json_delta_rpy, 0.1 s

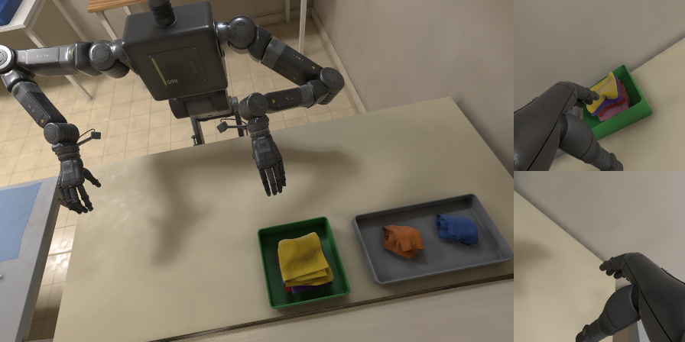R 388 -367 175, 34 4 -94, 93 11 34, 96, tips 15 -12 123, 21 106 124, 4 106 125, -13 107 122, -28 104 102. L 451 220 204, 27 3 -96, -96 -11 -28, 96, tips 15 12 123, 21 -104 125, 4 -106 126, -13 -107 121, -28 -104 102. Base. Camera 824 210 910, -50 -2 -87, 14 99 -10

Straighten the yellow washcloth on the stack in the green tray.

{"right": {"position": {"x": 0.0, "y": 0.1, "z": 0.5}}, "left": {"position": {"x": -2.8, "y": -1.5, "z": -0.4}, "rotation": {"roll": -0.1, "pitch": 0.2, "yaw": -0.1}}}
